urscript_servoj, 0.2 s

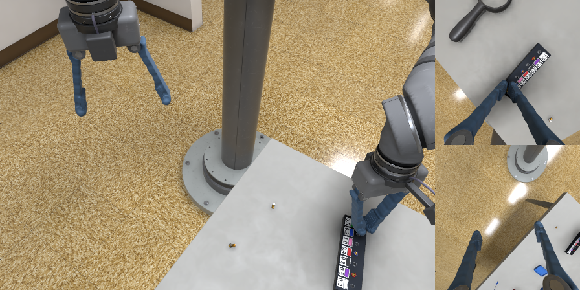R joints 88 57 -74 105 140 -131 91, 504 -310 227, 0 0 -100, -8 100 0, 124. L joints 75 15 -80 60 -143 99 19, 689 105 38, 15 1 -99, 9 -100 0, 3. Camera 925 -199 628, -61 7 -79, 11 99 0
servoj([1.5288, 0.9882, -1.2916, 1.8320, 2.4399, -2.2806, 1.5967]) # right
rq_move(0) # right
servoj([1.3024, 0.2693, -1.3889, 1.0465, -2.4887, 1.7228, 0.3321]) # left
rq_move(248) # left

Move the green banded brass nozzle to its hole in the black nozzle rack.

servoj([1.2978, 0.2678, -1.3886, 1.0429, -2.4894, 1.7170, 0.3330]) # left
